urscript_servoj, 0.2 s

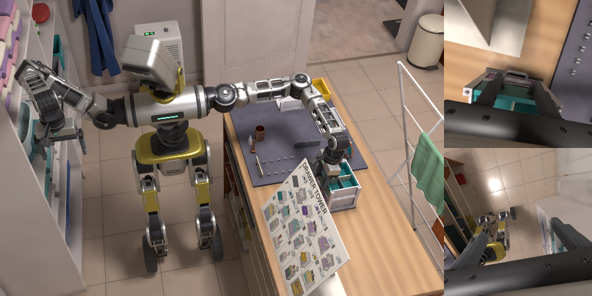R joints 2 136 25 94 -40 105 -159, 322 -336 457, 0 0 -100, 0 -100 0, 110. L joints 64 95 -73 87 103 -83 -99, 328 542 116, 1 -18 -98, -100 -1 0, 54. Torso joints 459. Base. Camera 1408 -44 1547, -67 13 -73, 19 98 -1
servoj([0.0273, 2.3813, 0.4288, 1.6327, -0.6922, 1.8396, -2.7785]) # right
rq_move(0) # right
servoj([1.1191, 1.6561, -1.2668, 1.5126, 1.7982, -1.4488, -1.7218]) # left
rq_move(131) # left
set_torso([0.459])
set_base([0.000, 0.000, 0.0000])

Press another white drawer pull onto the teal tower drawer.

servoj([0.0269, 2.3822, 0.4294, 1.6329, -0.6916, 1.8394, -2.7779]) # right
servoj([1.1190, 1.6528, -1.2647, 1.5043, 1.7931, -1.4560, -1.7252]) # left
rq_move(154) # left
set_base([0.000, 0.000, 0.0002])
